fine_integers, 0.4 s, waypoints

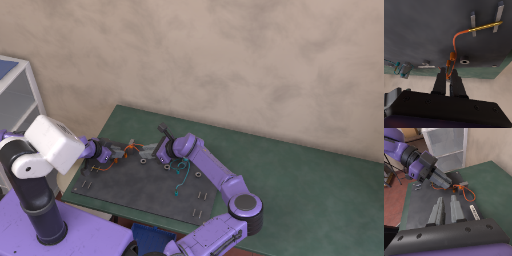R 542 23 106, 1 84 -54, 100 -1 0, 18. L 540 138 50, 66 -30 -69, 42 91 0, 14. Base. Camera -242 -426 1196, 65 23 -73, 37 -93 4
54249,2317,10636,-16235,-16157,-8881,1825,54022,13814,5048,5023,22917,-2100,1440,0,0,0

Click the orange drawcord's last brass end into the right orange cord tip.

51248,6002,13476,-16215,-17666,-7546,1825,51446,16088,8576,232,24914,-5167,1440,4,2,-1
